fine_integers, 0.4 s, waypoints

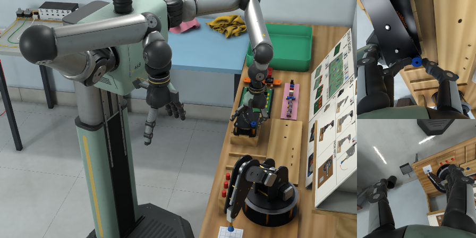R 399 -295 457, 1 -1 -100, 0 100 -1, 126, tips 0 -75 145, 23 74 147, 0 74 147, -23 74 147. L 411 315 94, -2 -2 -100, 100 1 -2, 18, tips 0 20 144, 23 -82 143, 0 -16 146, -23 -85 142. Camera 1134 -1301 1353, -46 68 -57, 84 54 -4
39937,-29482,45660,-3,31354,-82,12610,0,-7533,14508,2303,7366,14673,0,7365,14673,-2303,7365,14673,41066,31468,9419,-22092,-22268,427,1823,0,1956,14414,2303,-8239,14316,0,-1637,14564,-2303,-8514,14176

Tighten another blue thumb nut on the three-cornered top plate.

39942,-29513,45645,0,31353,-86,12610,0,-7528,14510,2303,7360,14675,0,7360,14675,-2303,7360,14675,41139,31371,9517,-26395,-16979,368,351,0,-38,13507,2303,-7941,14473,0,1276,13050,-2303,-8113,14428
